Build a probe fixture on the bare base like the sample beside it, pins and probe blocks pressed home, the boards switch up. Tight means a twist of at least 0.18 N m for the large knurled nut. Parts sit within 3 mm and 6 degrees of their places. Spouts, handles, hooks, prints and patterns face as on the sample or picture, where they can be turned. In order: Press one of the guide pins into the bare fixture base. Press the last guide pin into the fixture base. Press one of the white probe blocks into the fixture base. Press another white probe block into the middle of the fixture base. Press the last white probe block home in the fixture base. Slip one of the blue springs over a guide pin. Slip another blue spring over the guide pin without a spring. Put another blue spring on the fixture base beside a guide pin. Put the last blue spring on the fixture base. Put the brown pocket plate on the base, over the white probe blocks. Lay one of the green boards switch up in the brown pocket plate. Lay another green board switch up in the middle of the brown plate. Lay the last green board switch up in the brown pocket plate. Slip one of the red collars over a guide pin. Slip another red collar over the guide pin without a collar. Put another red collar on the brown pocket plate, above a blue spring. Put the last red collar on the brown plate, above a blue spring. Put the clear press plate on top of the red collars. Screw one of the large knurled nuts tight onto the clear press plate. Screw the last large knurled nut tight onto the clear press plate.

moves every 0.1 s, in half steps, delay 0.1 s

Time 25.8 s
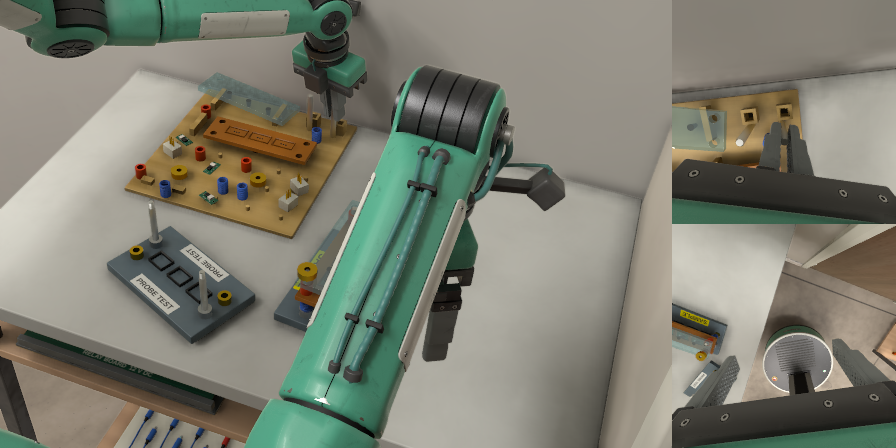C543 R530658389499600499516500401110e492638312 L512717546512598515580499440008e423644496

L486442467502502500500
L474450431500504500500
L462464404500504500500
L457476386500504500500
L455486376500504500500
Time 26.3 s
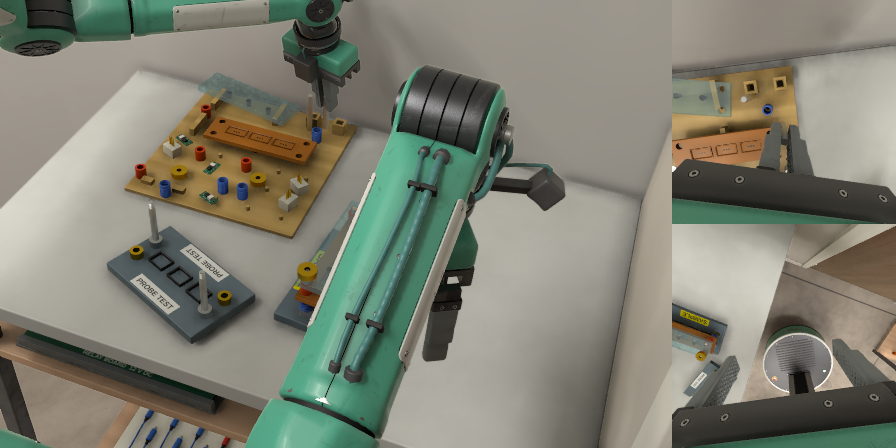C543 R529658389499600499516500401110e492638312 L507705534513598516579500438008e410646498

L455488376500504500500
L455490376498506500500e449518483
L455488376e455516483
L453488377500504500500
L453490377500504500500
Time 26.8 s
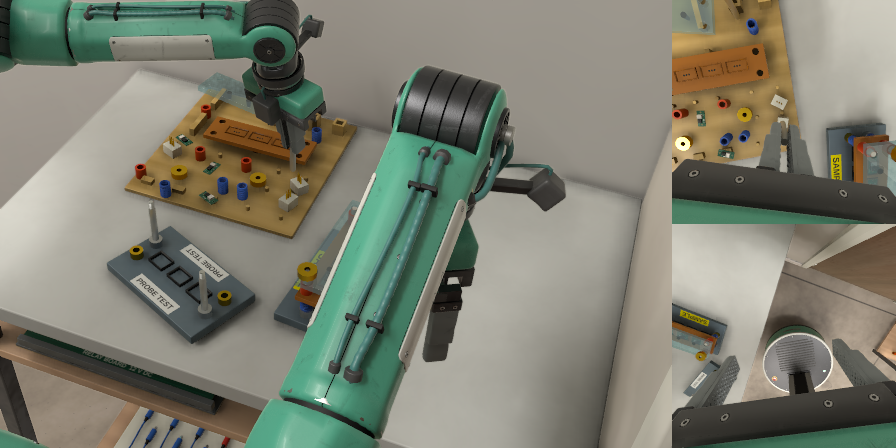C543 R530658388499600499516500401110e492638312 L495702502514598515576499435008e394651494

L455488376500504500500
L455488378500504502500
L455488378500504502500
L455490380500506500500
L457492388
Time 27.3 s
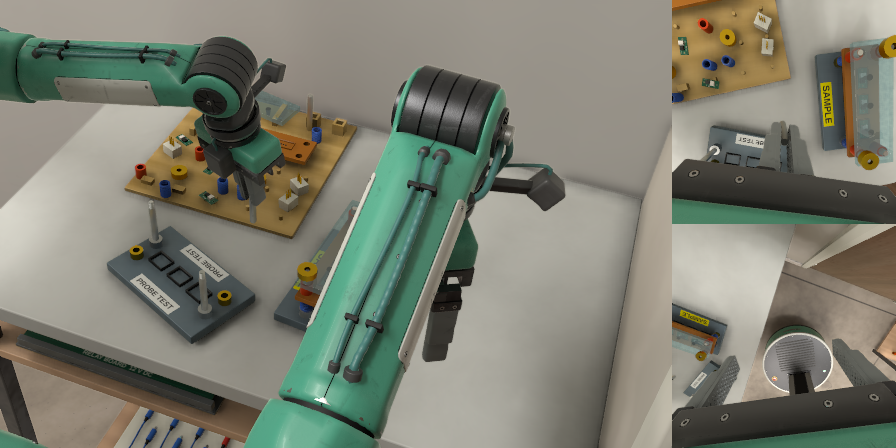C543 R530658388499600499516500401110e492638312 L482699469514598516574500432008e385658485

L462498402500504500500
L474514435
L488526471
L498520492
hold
